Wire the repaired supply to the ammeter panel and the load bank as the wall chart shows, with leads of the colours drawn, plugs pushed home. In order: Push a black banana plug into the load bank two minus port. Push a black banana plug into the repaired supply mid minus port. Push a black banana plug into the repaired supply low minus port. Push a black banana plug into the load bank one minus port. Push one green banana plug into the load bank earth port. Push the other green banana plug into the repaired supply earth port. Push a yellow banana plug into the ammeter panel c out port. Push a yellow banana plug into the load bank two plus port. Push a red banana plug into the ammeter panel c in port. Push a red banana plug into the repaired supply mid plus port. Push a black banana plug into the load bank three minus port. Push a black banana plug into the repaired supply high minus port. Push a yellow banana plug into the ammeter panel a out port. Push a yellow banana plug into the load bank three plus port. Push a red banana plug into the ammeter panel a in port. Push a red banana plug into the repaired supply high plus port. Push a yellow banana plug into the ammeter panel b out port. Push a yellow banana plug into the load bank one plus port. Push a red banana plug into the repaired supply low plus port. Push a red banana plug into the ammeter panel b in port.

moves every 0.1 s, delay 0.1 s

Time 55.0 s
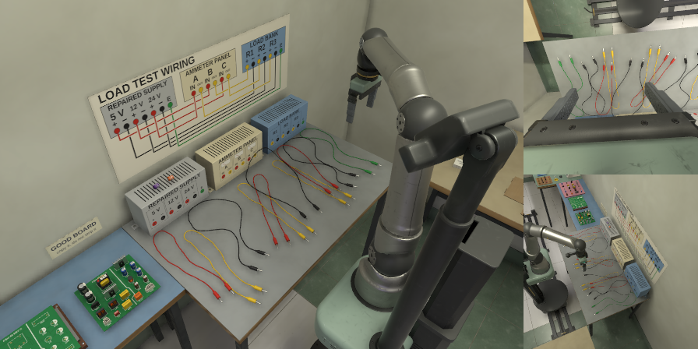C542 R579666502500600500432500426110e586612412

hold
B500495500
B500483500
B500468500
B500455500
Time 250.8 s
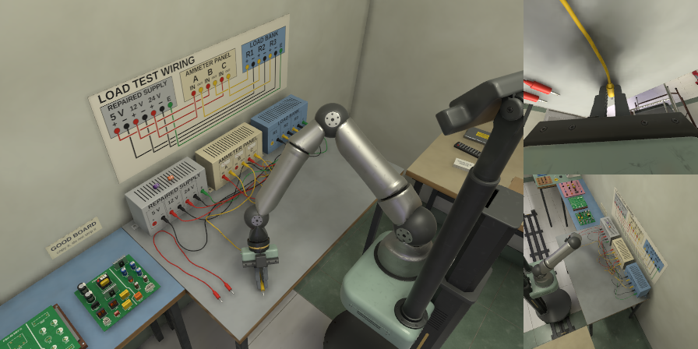C542 R501764406507587451599500514011e552652472

R508474529500511500500
R510475542500517500500
R512478551499522500500
R513481556499526500500
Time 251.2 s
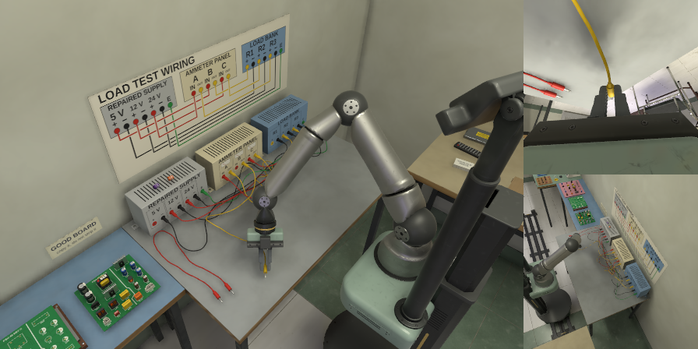C542 R504754418498587451600500497011e566643476

R513485559500528499500
R513488560500528499500e542483497
R513491561500527500500
R512492561500527500500
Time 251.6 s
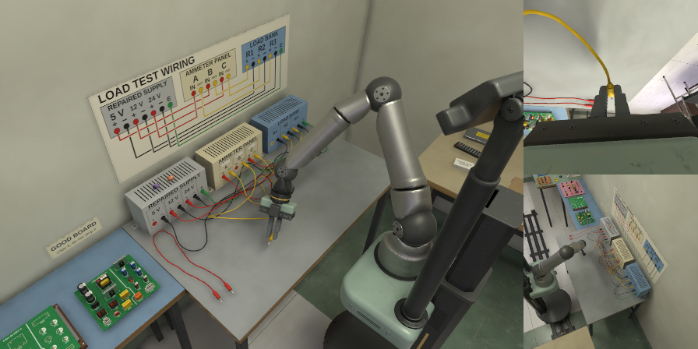C542 R510746448476587456588500452011e592633478

R512494562500528500500
R511496563501528500500
R511496564501528500500
R511497564500528500500
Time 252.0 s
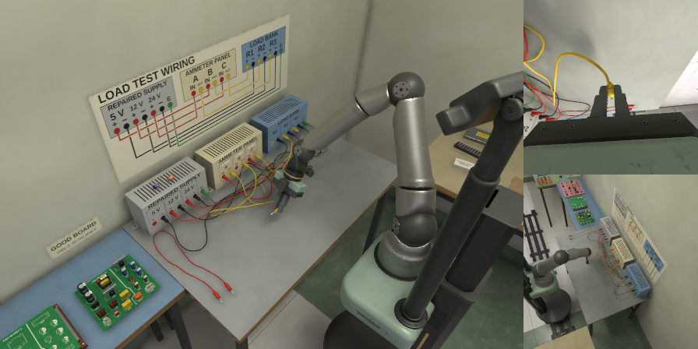C542 R515743476460587470560500420011e603630477

R511499564500528500500
R510500565500528500500
R509501565501527500500
R509502565501527499500
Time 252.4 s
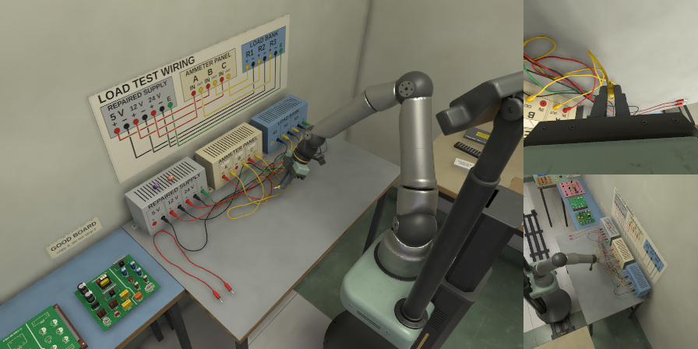C542 R519743501452586486526499403011e606631478

R508503564500528499500
R507504565500528500500
R506506565501528500500
R504508565501528500500
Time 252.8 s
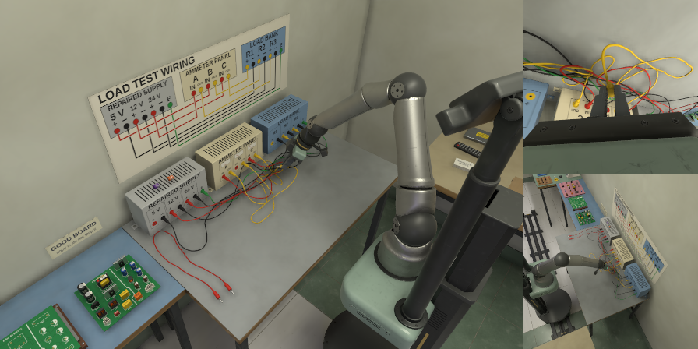C542 R522744534451587510478499402011e600635482

R500511563501527500500
R497513562501526499500
R494514553501522499500
R491515542501516500500
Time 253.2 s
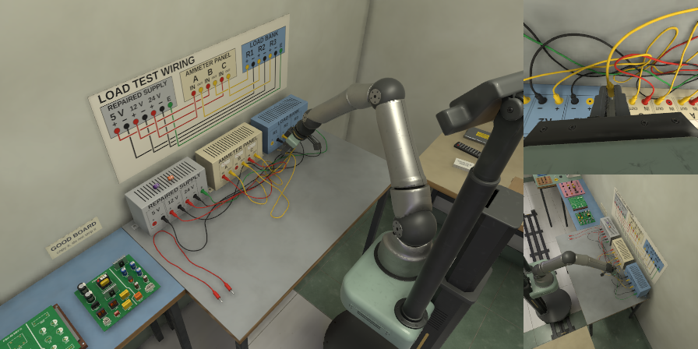C542 R522749562460587528442500419011e585644487

R491513529501509500500
R491511516
R493507506500501500500
R497503502
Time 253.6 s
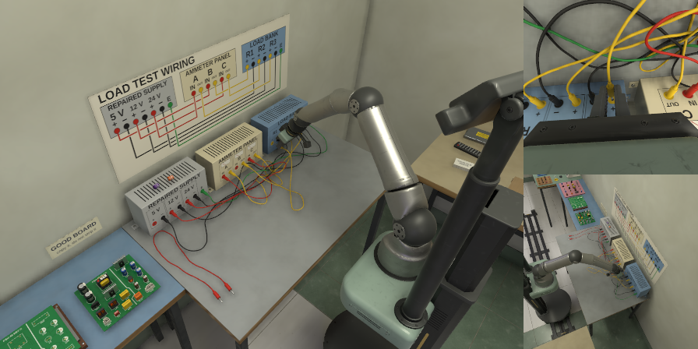C542 R519754572463587533433500426011e579650490

hold
hold
hold
hold
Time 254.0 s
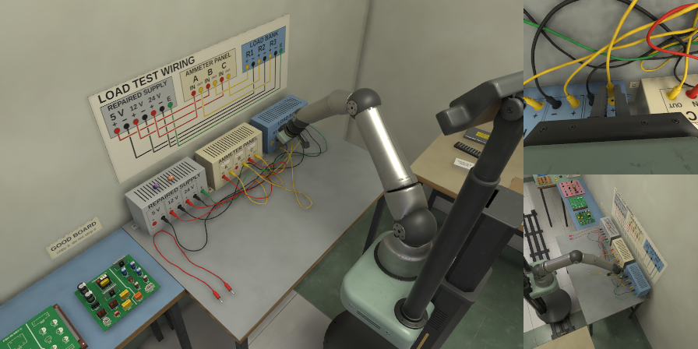C542 R518755573463587534432500427011e578651491

R500500500
hold
R499500501
R498500503
R497500504
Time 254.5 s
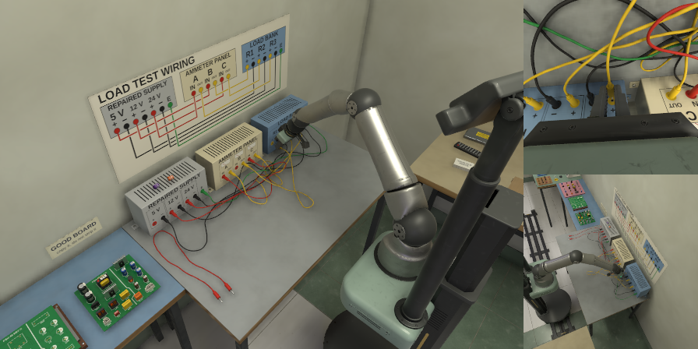C542 R518755573463587534432500426011e578652491

R496500504
R496500503
hold
hold
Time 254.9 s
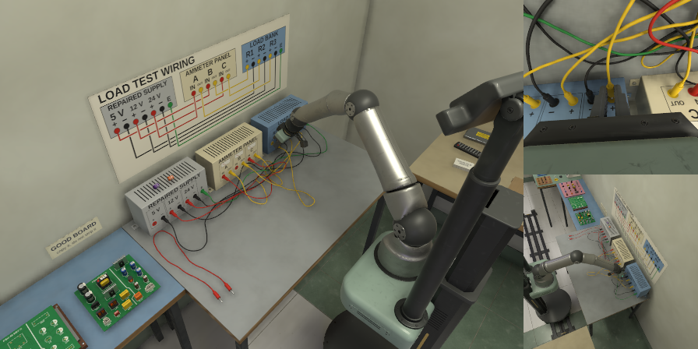C542 R516755575463587533432500426011e576653491

R497500503
R494500506
R493500508
R493500508
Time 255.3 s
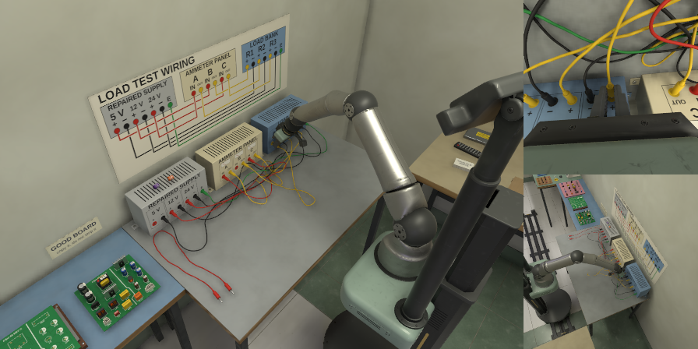C542 R515755576464587533432500426011e576654492

R493500508
R493501508
R497501504
R499500502
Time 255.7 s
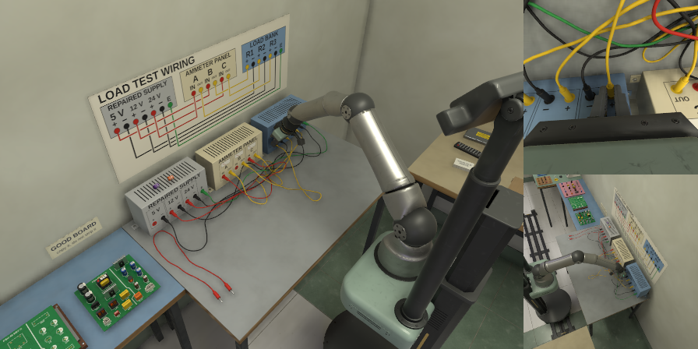C542 R513755577464588532433499426011e574656492

hold
hold
R500500500500500500500
hold
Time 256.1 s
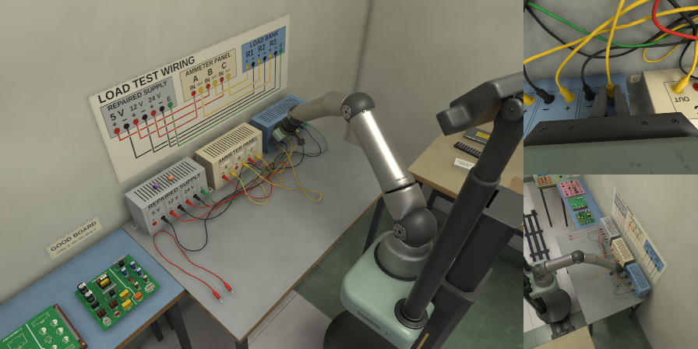C542 R513755577464587533432500426011e574655492

hold
hold
R500500500500500500515
hold
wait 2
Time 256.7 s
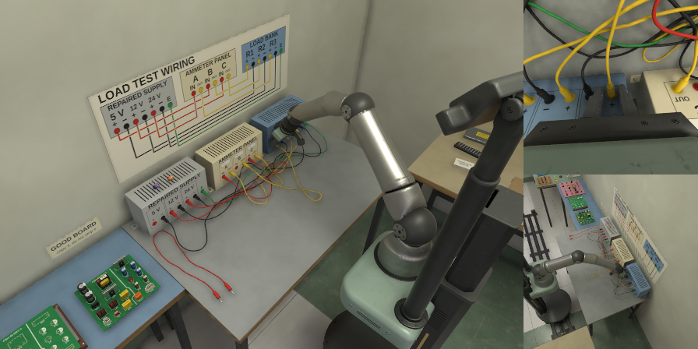C542 R514755577464587533432500426026e574655492

hold
R501497498
R502492495501500500500
R502486485
R499482475
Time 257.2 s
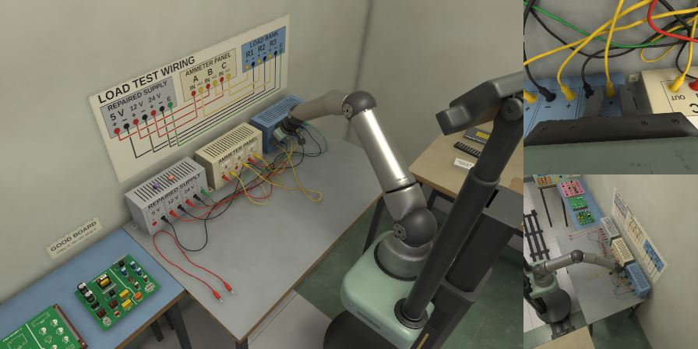C542 R514752574464587534432500426026e575651489

R494482462500497500500
R489484451500493500500
R485487444500485500500
R481490441499478500500
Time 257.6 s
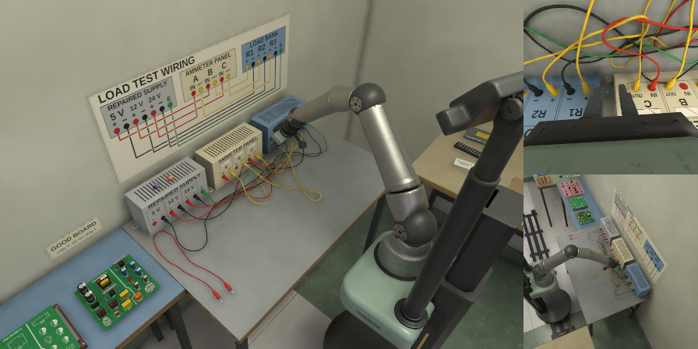C542 R510744553460587529442501419026e579639479

R480493440499473500500
R478494438500469500500
R478496439500467500500
R478498439499467500500
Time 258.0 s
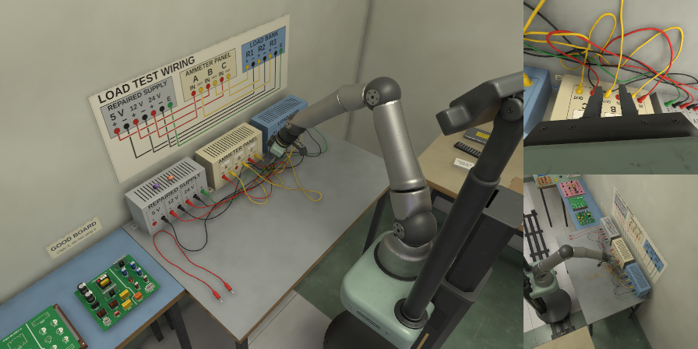C542 R502742529452587512477501403026e585635477

R478499439499467500500
R479499439499467500500
R479500439499467500500
R479501439499467500500
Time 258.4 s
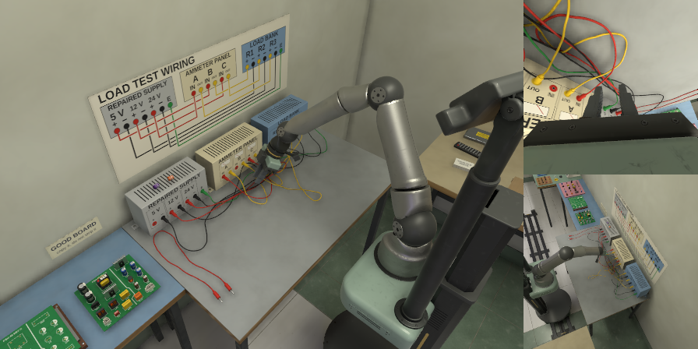C542 R492741498453587484533500405026e587636480

R479502439499468500500
R480502440499468501500
R480503441500468500500
R481504442500468500500
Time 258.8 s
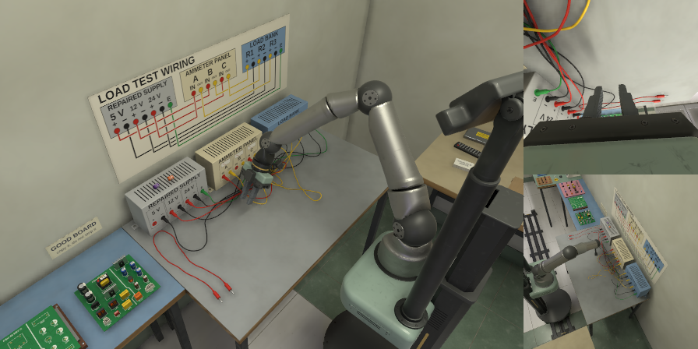C542 R485742475464587465570500428026e581640481

R480504441499468500500
R481505442499468500500
R481506442500468500500
R482506443500468500500
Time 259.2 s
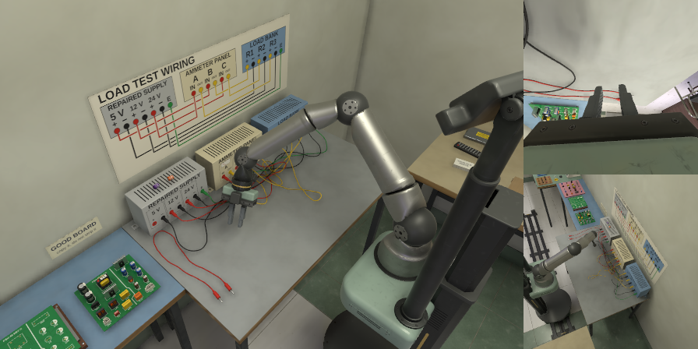C542 R476745445489587452597500477026e562650480

R482507444500468500500
R482508444500468500500
R482509445500469500500
R483510448500469500500
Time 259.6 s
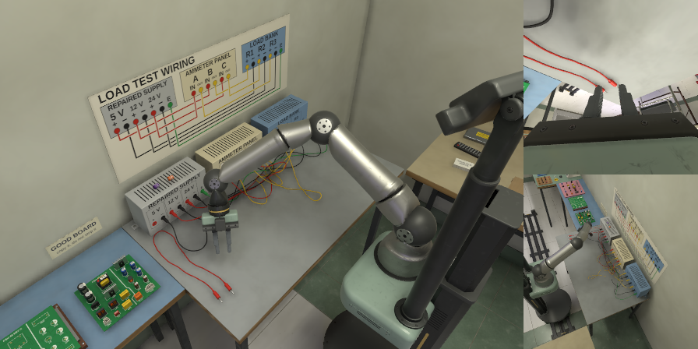C542 R468748420513587452597500526026e541663470

R486511456500471500500
R489510464499474500500
R493507475499482501500
R496505485500489501500
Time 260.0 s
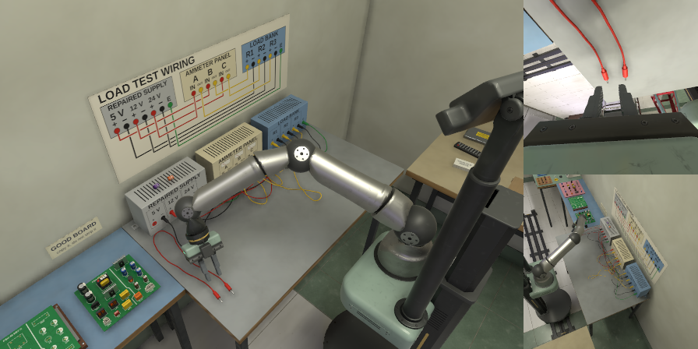C542 R463752404531586460580500561026e527675456

R498502493500495500500
R499501498500498500500
hold
R500500500
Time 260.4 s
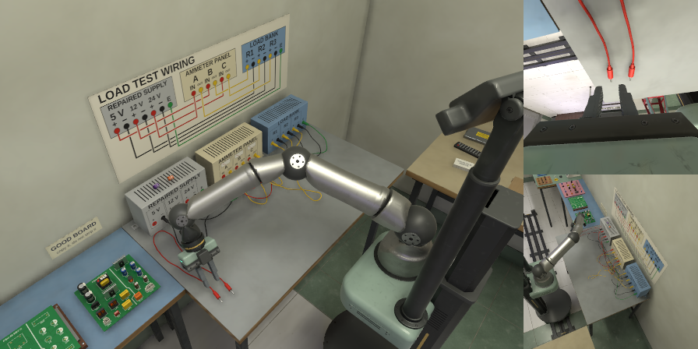C542 R463753402533586462576500565026e526676453

hold
R501503499500501500500
R501506499
R502512498
R503518496
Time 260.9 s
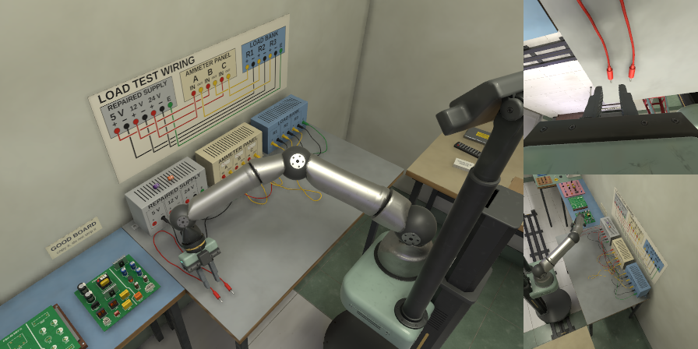C542 R463755402532587461577500564026e525677453

R504521495
R504521495
R503517496500501500500
R502511497
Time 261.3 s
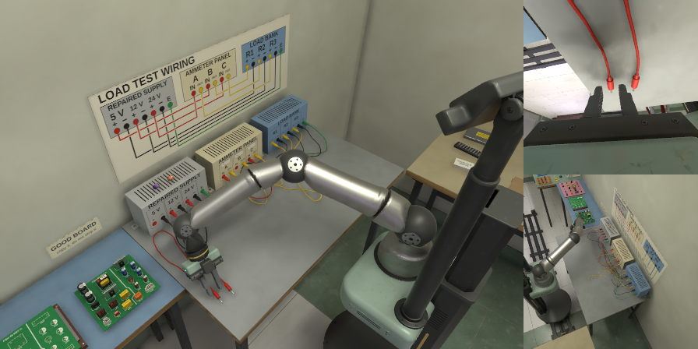C542 R465764400532586461577500564026e524681454

R501505499
hold
hold
R500500500500500500474
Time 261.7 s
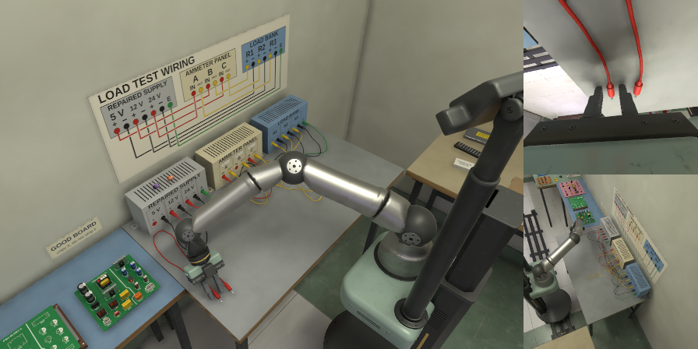C542 R465766399532586461577500563026e524681454

hold
hold
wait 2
R500497500
R500493500500501500500
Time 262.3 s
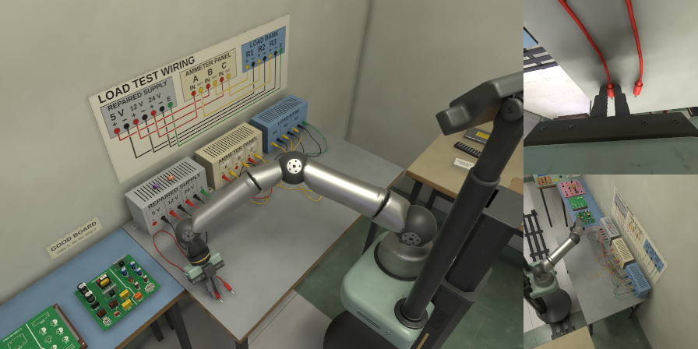C542 R465766399532586461577500563011e524681454

R498486501501506500500
R496480503501514499500
R492473507501524498500
R487469511501534497500
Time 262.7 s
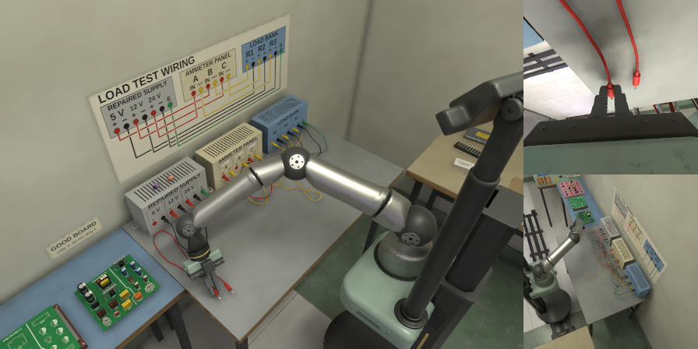C542 R464759400526587458586498551011e528673456

R481471518501540496500
R477475524500543496500
R474481527500544496500
R472486530499545496500
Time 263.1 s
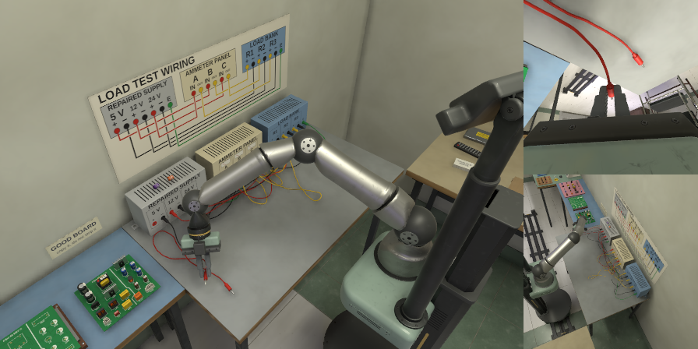C542 R455746409502586450599492491011e536662460

R470492531498545496500
R469495533498544497500
R469498533498544497500
R469501534497545498500
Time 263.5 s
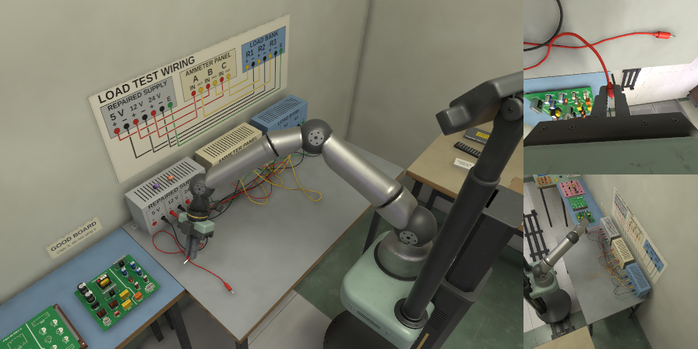C542 R443743421477586454576486436011e539657460

R470504534497545499500
R471506533497545499500
R471509533497545500500
R471512534497545500500
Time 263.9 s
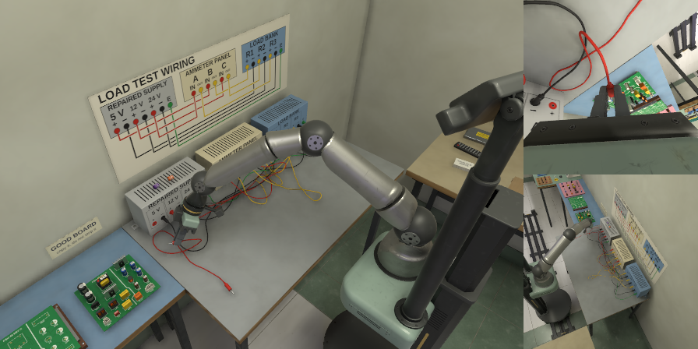C542 R430745436454585474517480404011e537654452

R473514532497543501500
R474515530497541502500
R478514525498534502500
R483513519499525501500
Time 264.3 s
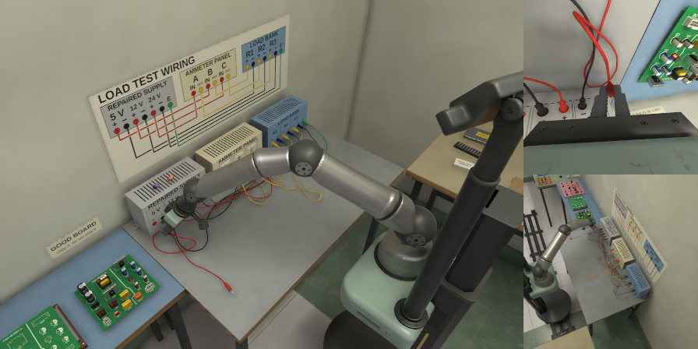C542 R417750450446584503455474415011e528660435

R489510512500515501500
R493507506501506501500
R497504503
hold
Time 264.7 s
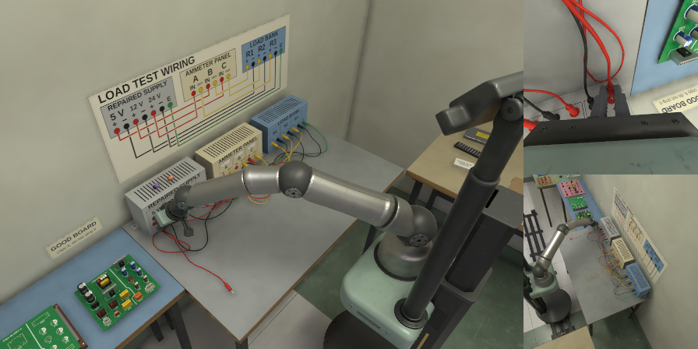C542 R412754457447583516435472429011e523668427

hold
hold
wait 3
R499500501
R498500503
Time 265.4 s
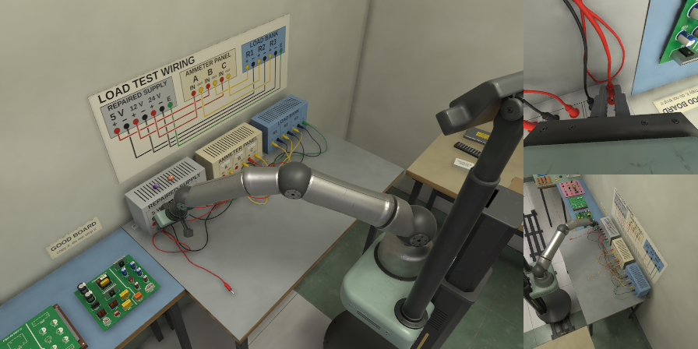C542 R411755457447583516435472429011e523669427

R496500504
R495500504
R497500503
hold
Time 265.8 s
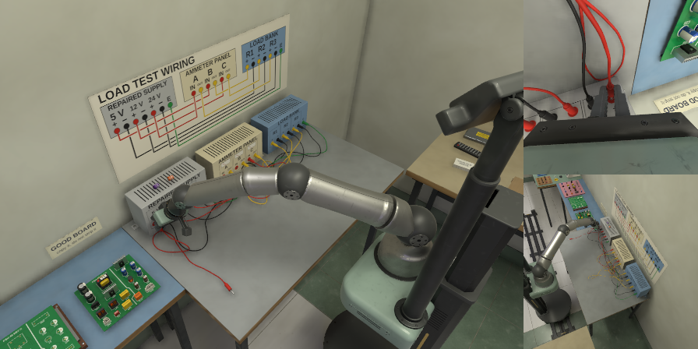C542 R410755458447583516435473429011e522671429

hold
R497500504
R494500506
R492500508
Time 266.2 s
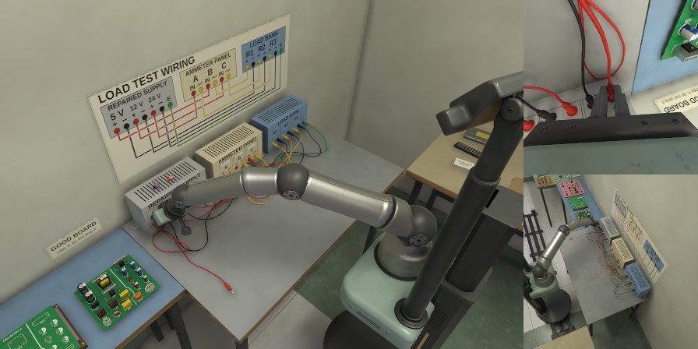C542 R409755459447583516435472429011e521673429

R492500508
R492500508
R492500507
R497500504
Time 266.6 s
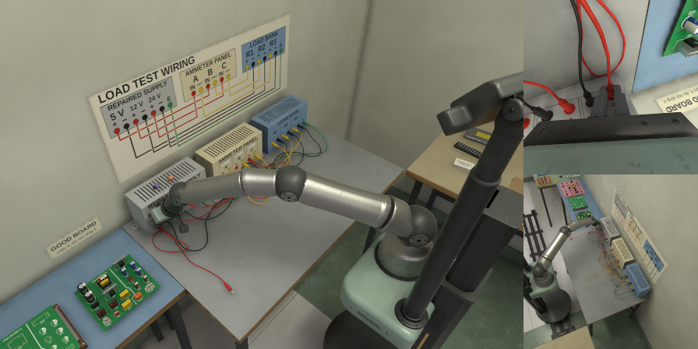C542 R407755461448584516435473429011e520676431

R498500502
R499500502
hold
hold
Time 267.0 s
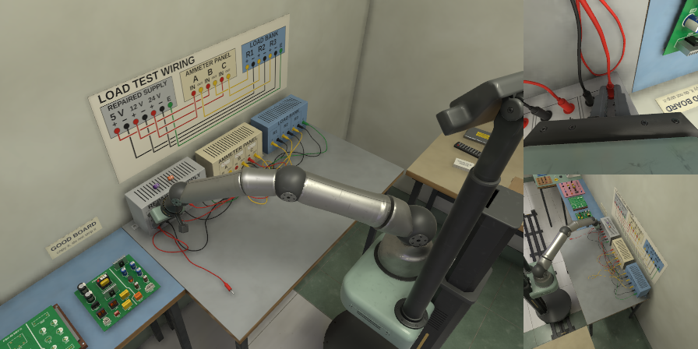C542 R407755461447583516435472429011e521675431

R500500500500500500500
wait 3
R500500500500500500516
hold
hold
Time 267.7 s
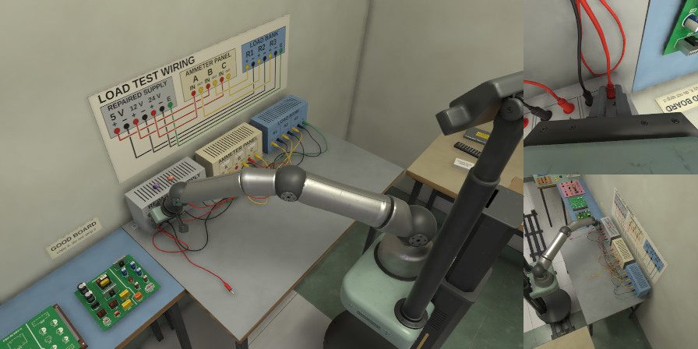C542 R407755461447583516435472429026e521675431

hold
hold
R502497499
R505493498501500500500
R509488496
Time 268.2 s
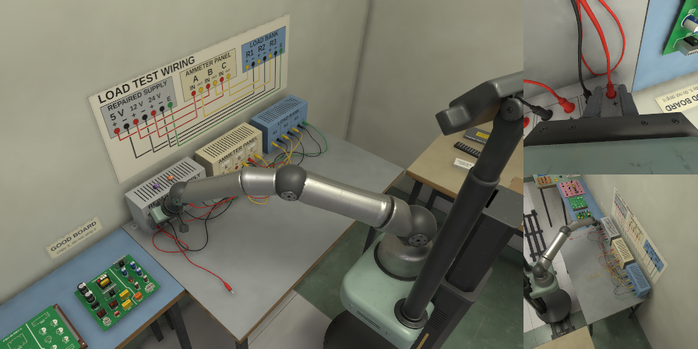C542 R408753460447583516435473429027e521673430

R513486492500496500500
R518483488500488499500
R523484484501480498500
R525486479502471498500
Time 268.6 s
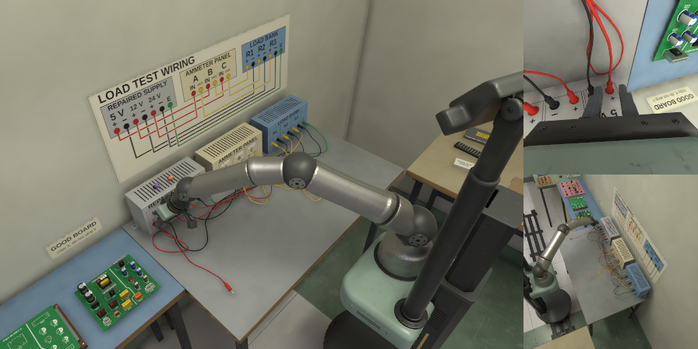C542 R414747456446583510445474421027e526664431

R526489475503463498500
R526491474503459499500
R527493473503459499500
R528495473503458500500
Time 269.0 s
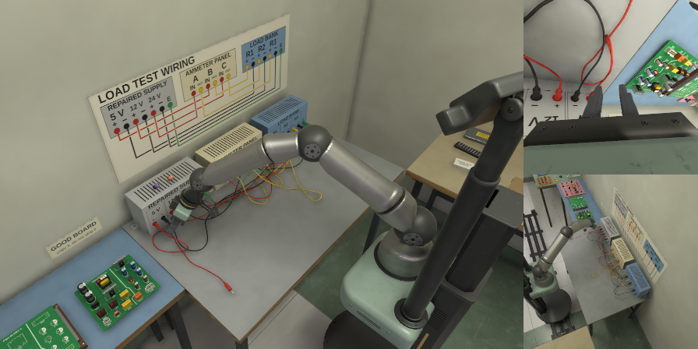C542 R428742444451585482502480402027e538652450

R528497472503458500500
R528500474503458501500
R529502473503458501500
R530503474502458502500
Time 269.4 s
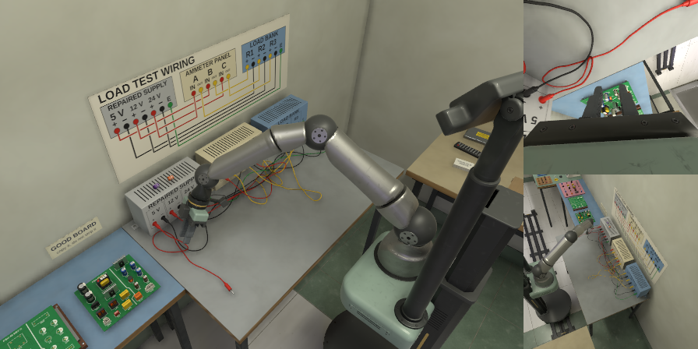C542 R441742432468586460561486422027e542654461

R529505474502459502500
R529506476502459503500
R529508476501458503500
R529509477500458503500
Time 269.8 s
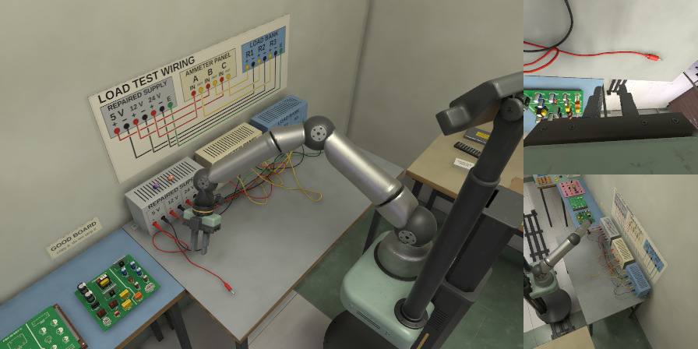C542 R452744422490587451594491466027e541658464

R528511477500459503500
R528512479500459503500
R525512482499461503500
R520512486499465503500
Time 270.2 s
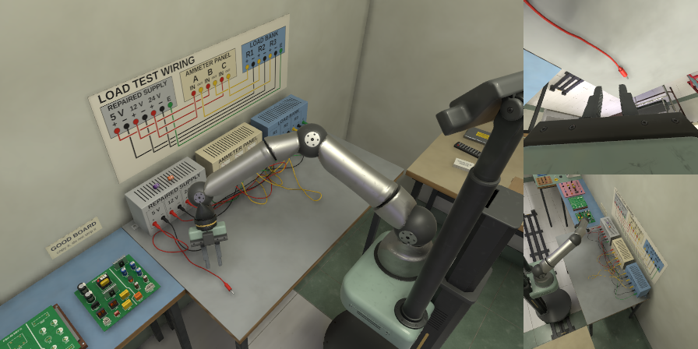C542 R465749413517587453596496528027e537664464

R515510490499471502500
R510507494499481501500
R506505497499489500500
hold
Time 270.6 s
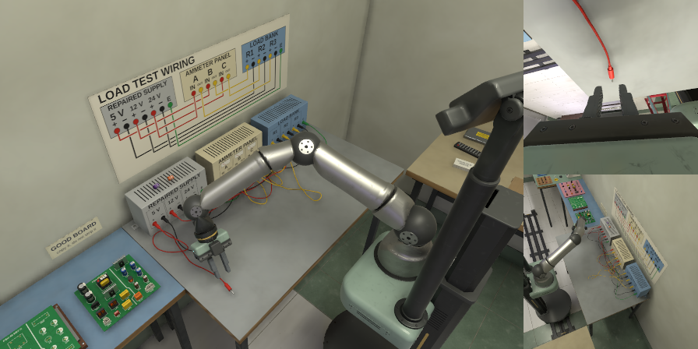C542 R471753409531587461579500562027e532669461

R500500499500499500500
R500500500
hold
R500501500
R501504499
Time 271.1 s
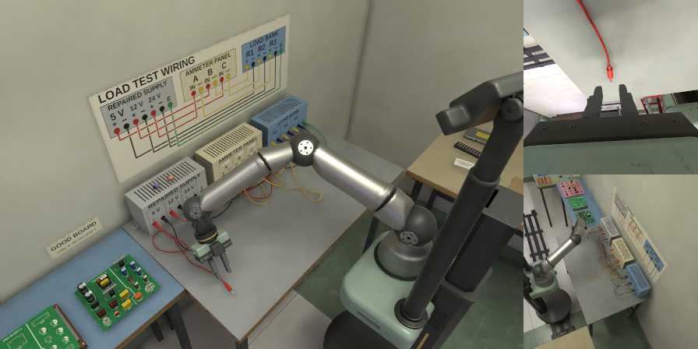C542 R471753409532586461577500564027e532670461

R502509497
R503516496
R504520495
R504522495
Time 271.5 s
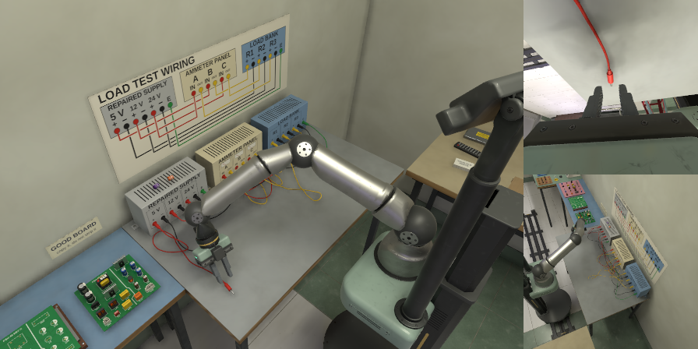C542 R472758408532586461577500564027e531672461

R503519496
R502513497
R502507498
R501503499
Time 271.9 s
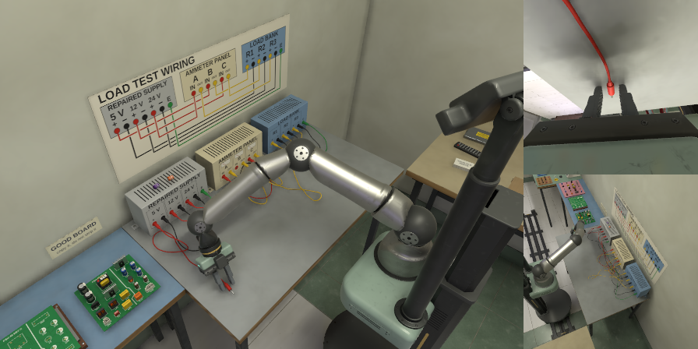C542 R474765406532586461577500564027e530675461

hold
hold
R500500500500500500474
hold
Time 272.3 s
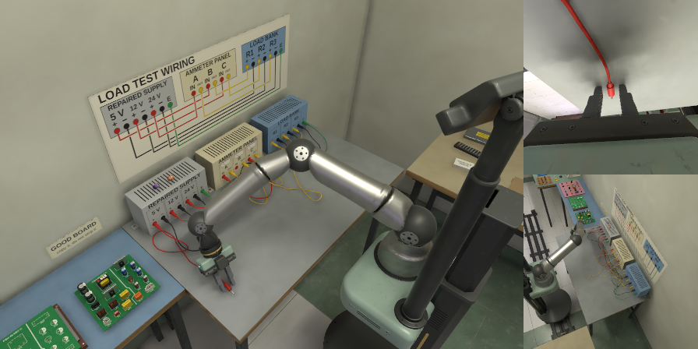C542 R474766406532586461577500564011e530675461

hold
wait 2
R500496501
R500490502500501500500
R502481508500507500500
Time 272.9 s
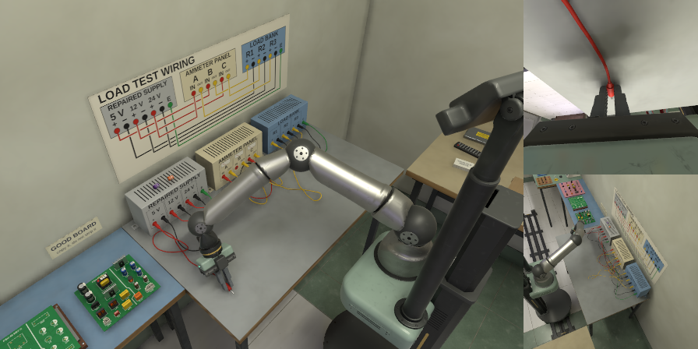C542 R474764406532586461577500564011e530674461

R505473515500514500500
R508470529500524500500
R510471542500534500500
R512476552499540500500
